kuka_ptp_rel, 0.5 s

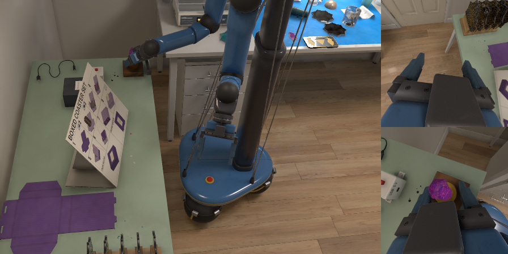R joints -30 3 87 -42 -86 85, 496 -146 56, 41 -54 -73, -80 -60 0, 68. L joints 75 -7 133 0 -84 0, 188 623 240, 17 65 -74, 96 -26 0, 94. Torso joints 750. Base. Camera 391 1484 1288, -9 -69 -72, -100 6 6

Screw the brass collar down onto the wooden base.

R: PTP_REL {A1 11.66, A2 -13.95, A3 14.11, A4 20.91, A5 31.21, A6 -50.60}
L: PTP_REL {A1 0.02, A2 0.05, A3 -0.08, A4 0.02, A5 0.01, A6 -0.01}
